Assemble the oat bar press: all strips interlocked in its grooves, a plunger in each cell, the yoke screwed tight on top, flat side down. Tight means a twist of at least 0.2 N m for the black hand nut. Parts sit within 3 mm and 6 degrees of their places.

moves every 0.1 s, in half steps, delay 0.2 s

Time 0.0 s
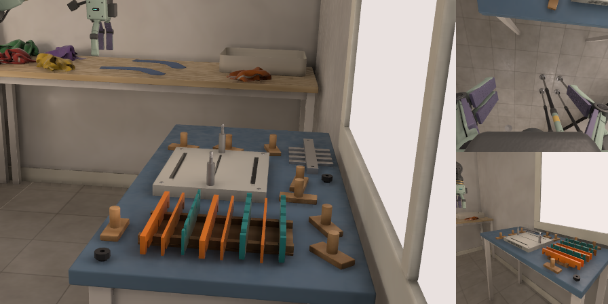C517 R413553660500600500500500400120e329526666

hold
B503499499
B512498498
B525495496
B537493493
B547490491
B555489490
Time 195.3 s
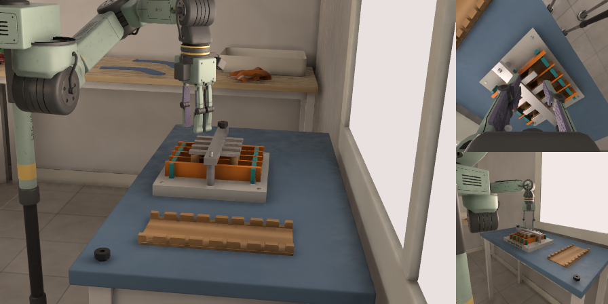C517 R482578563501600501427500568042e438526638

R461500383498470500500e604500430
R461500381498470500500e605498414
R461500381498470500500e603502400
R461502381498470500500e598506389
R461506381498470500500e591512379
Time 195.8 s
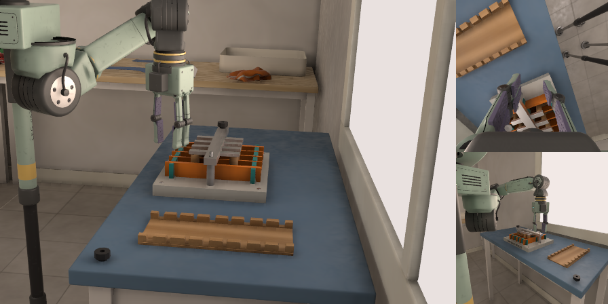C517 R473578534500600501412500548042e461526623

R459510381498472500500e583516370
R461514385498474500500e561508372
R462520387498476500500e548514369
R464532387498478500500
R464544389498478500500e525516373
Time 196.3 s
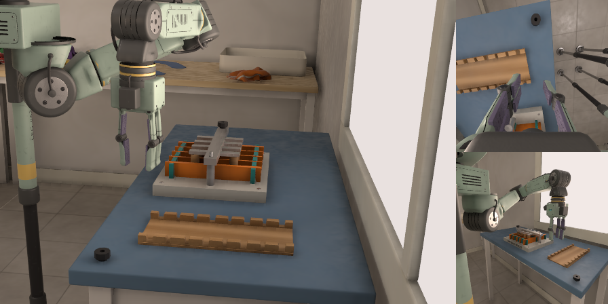C517 R462580502500600501403500523042e484527589

R469560406498482500500e522542392
R475576422498488500500e518550408
R486574451498492500500
R494556478
R499532494
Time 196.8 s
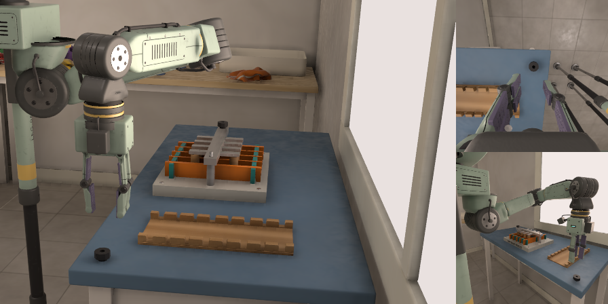C517 R453594476500600501400500506042e491534557

R500512498
hold
hold
hold
R502500500
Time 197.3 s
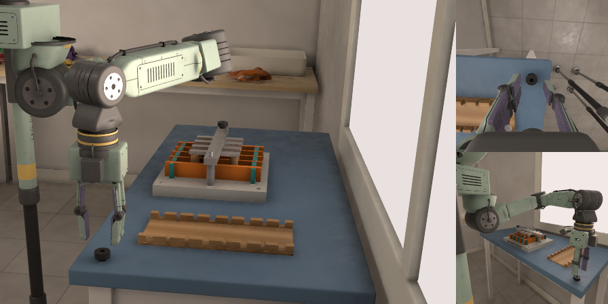C517 R452602473500600500400500504042e492538554

R502500500
R504500500
hold
hold
hold
R498504502
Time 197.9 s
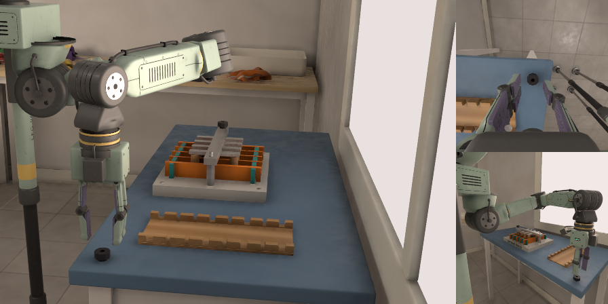C517 R453602473500600500400500504042e492538554

R498510504
R498516502
R500522500
R500528500
R498530500
R498524500
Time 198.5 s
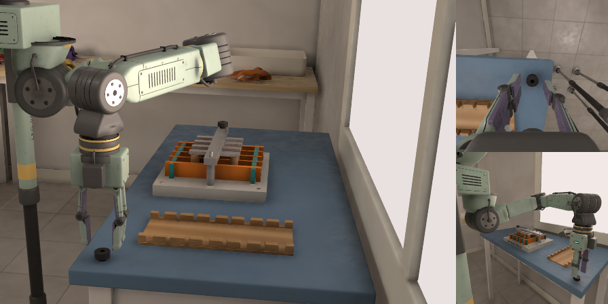C517 R452605473500600500400500504042e492540554

R500514500500500500475e500500500
hold
hold
R500500500
hold
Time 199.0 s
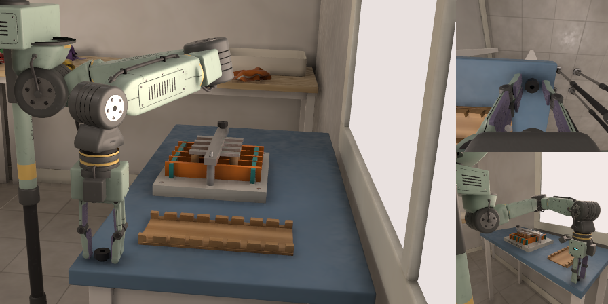C517 R452610473500600500400500504034e493542554

hold
hold
hold
R500496502500500500490
R503468506500496500500
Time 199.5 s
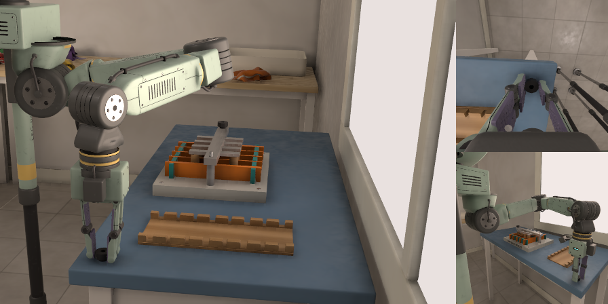C517 R452610473500600500400500504024e493542554

R507438513500490500500
R519416532500472500500e490452549
R531412553500452500500
R534428565500440500500
R536448567500434502500
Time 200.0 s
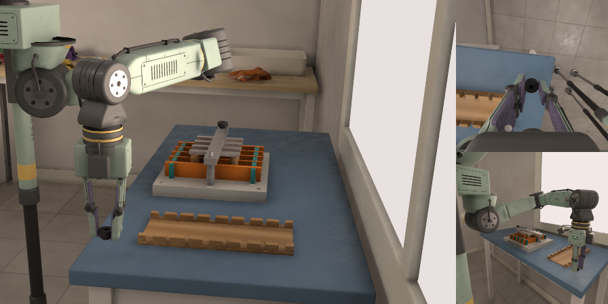C517 R454599477500600500400500493024e491536560

R534464563502432502500e489496573
R533472559502430500500e490506567
R533478557502430500500e480490568
R531482557502432500500e472478569
R529486554500432500500e472482563
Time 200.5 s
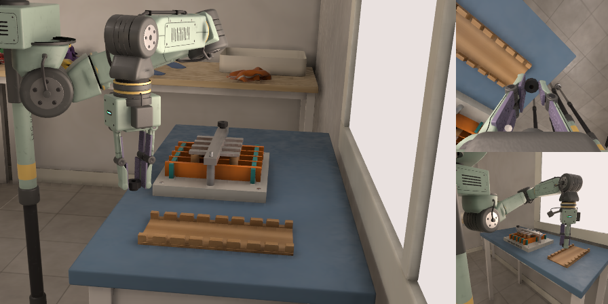C517 R464585494500600499422500438024e487531581

R527488552500432500500e481508558
R529490552500432500500e481512554
R529492552502432500500e473496553
R527492550502432500500e463478554
R527494552500430500500e461484554
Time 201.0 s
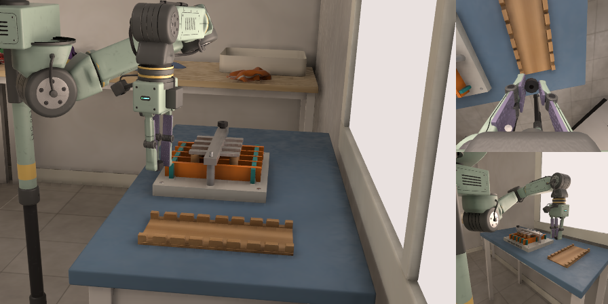C517 R472581509500600499476499403024e481529599

R529496552500432500500e474512549
R531496553500432500500e474516547
R529496554500432500500
R529496554502432500500
R531498555502430500500
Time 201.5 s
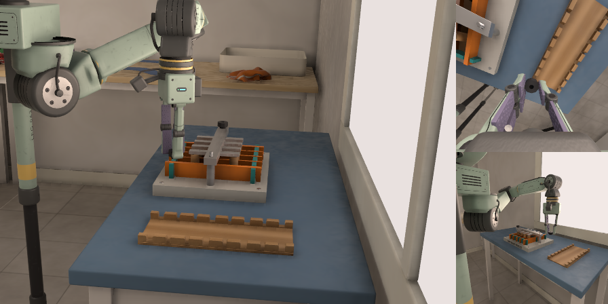C517 R480579525500600500545499411024e470528615

R533498557500430500500
R534500561500430500500e460504542
R534500563500432500500e467518539
R536506565500436500500
R534512563502442500500
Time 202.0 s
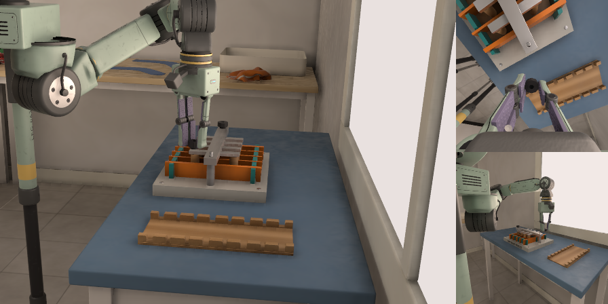C517 R488578539500600500587500451024e460527624

R526520548502456500500
R515526529500476498500
R507518511500490498500
R502506504
hold
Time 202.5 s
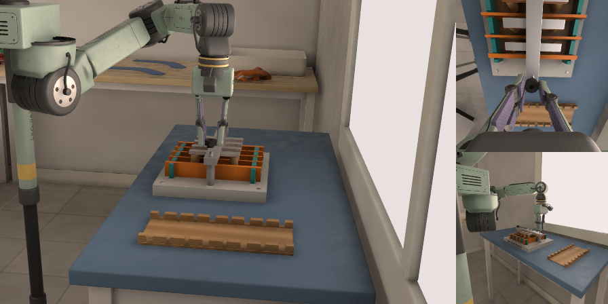C517 R495583553500600500600500496024e452530632

hold
hold
hold
R498500500
hold
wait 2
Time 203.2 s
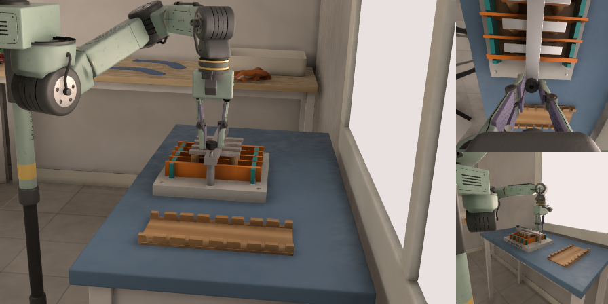C517 R495583553500600500600499496024e452529632

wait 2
R500504500
R500508500
R500512500
R500512500
R500510500
hold
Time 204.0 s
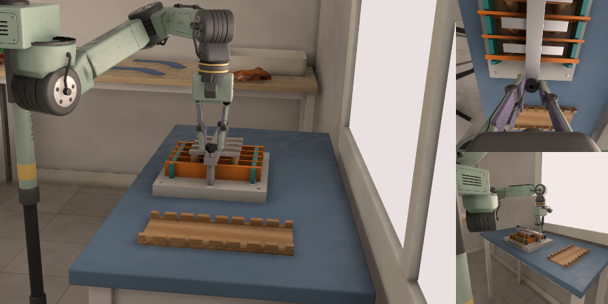C517 R495585553500600500600500496024e452530632

hold
R498502498500548500500
R498502498500596500500e516540505
R498502500500616500500
R500502500500614500500
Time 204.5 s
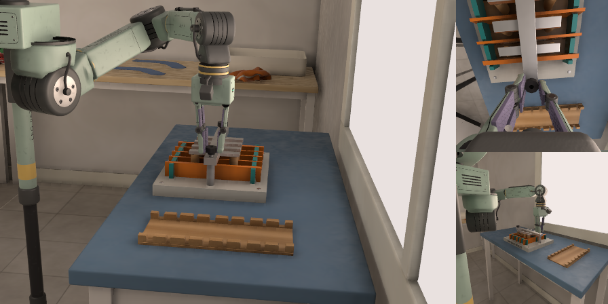C517 R495586553500600500596500473024e453533633

R500502500500614500500e508520499
R500502500500616500500e500502500
R500502500502614500500e502502500
R500502500502614500500e502502500
R500502500500616500500e500500500
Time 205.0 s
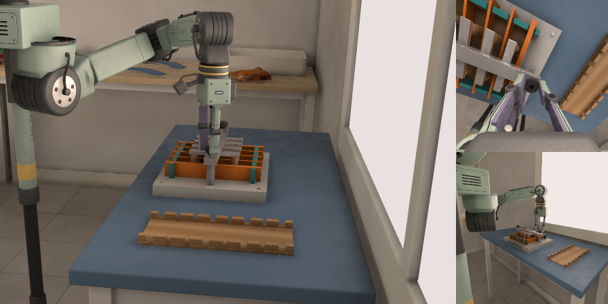C517 R495586553500600500522500403024e456540633

R500502500500616500500e498498500
R502502500500616500500e504508500
R502502500500614500500e500500500
R502502500500616498500e500502500
R502502500500616498500e498498500
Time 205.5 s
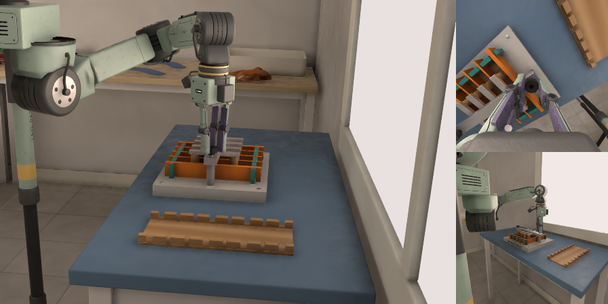C517 R495586553500600500426500433024e456541633

R502502498500616498500e504510500
R502502498500616498500e500500500
R502502498500614500500e502502500
R502502498500616498500e496492500
R502502498500616498500e500502500
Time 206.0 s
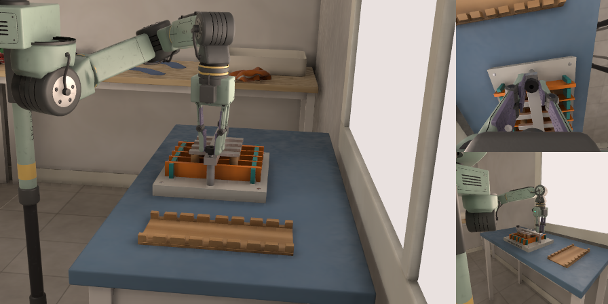C517 R495586553500600500406500533024e456541633

R502502498500614500500e498496500
R502502498500614500500e502504500
R500502498500614500500e500500500
R500502496500616500500e502504500
R500502496500616500500e508520499
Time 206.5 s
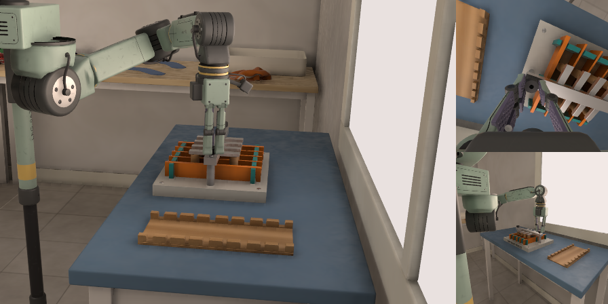C517 R495586553500600500484500599024e456541633

R500502496500616500500
R500502498500608500500e516538497
R500502498500568500500
R500502498500526500500
hold
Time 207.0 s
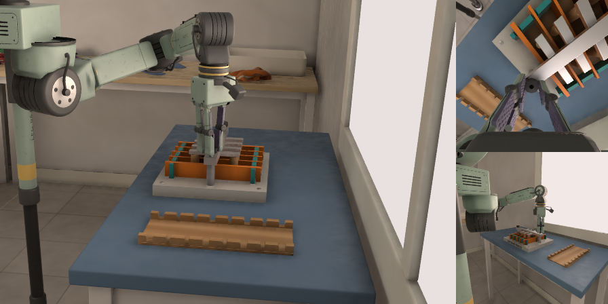C517 R495586553501600500575500566024e458547633

hold
R500500500500500500500
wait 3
R500500500500500500510
R500500500500500500509
hold
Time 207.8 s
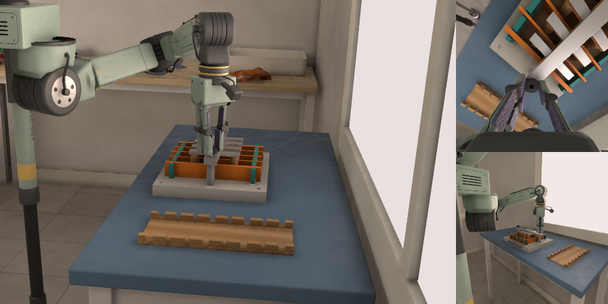C517 R495586553500600500578500562024e459548633

hold
R500500500500496500500
R500500498500458500500
R500502498500414500500e488468503
R500500500500388500500
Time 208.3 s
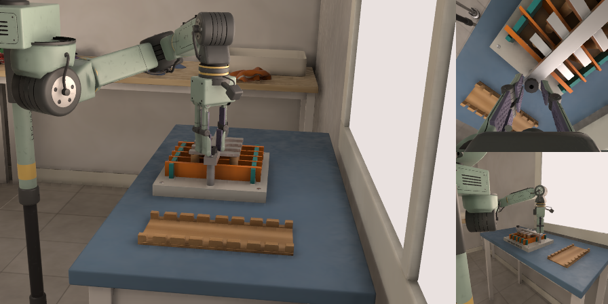C517 R495586553500600500578500563033e459548633

R498500500500382500500e480450502
R500500500498384500500
R500500500500382500500e480450498
R500500500500380500500
R500498500500382500500
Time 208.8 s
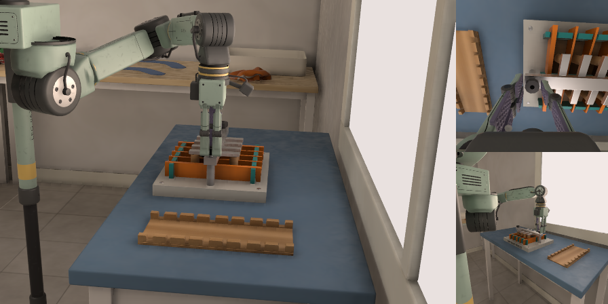C517 R495586553500600500494500600033e455537633

R500500500498382500500e492484499
R500500500498382500500e500504502
R500500500500384500500e500500500
R500500500500384500500e500500500
R500500500500384500500e498494498
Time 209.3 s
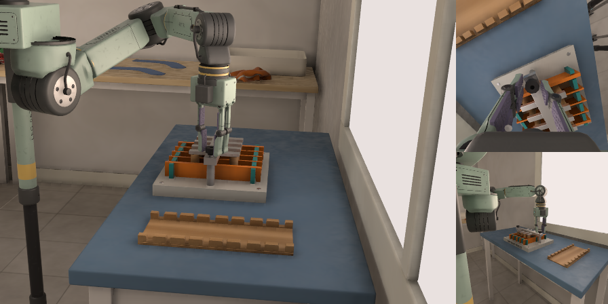C517 R495586553500600500408500539033e452530633

R500500500500384500500e502504500
R500500500500382500500e500502500
R500500500500382500500e502506502
R500500500500380500500
R500500500500384500500e498496500
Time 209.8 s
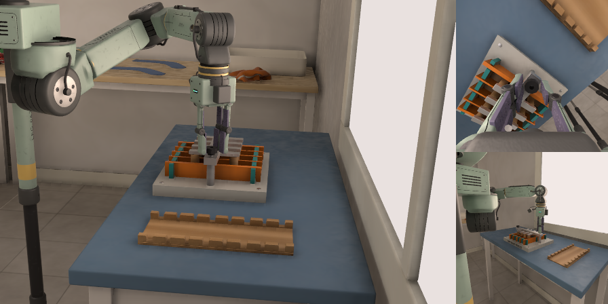C517 R495586553500600500422500437033e452530632

R500500500500382500500e502508502
R500500500498384500500e500504502
R500500500500382500500e502506502
R500500500500384500500
R500500500500382500500e500500500
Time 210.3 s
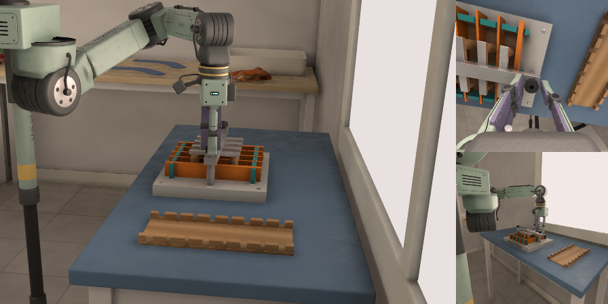C517 R495586553500600500522500402033e452530632

R500500500500382500500
R500500498500384500500e498492498
R500500500500386500484e496494500
R500500500498422500500
R500500500500470500500
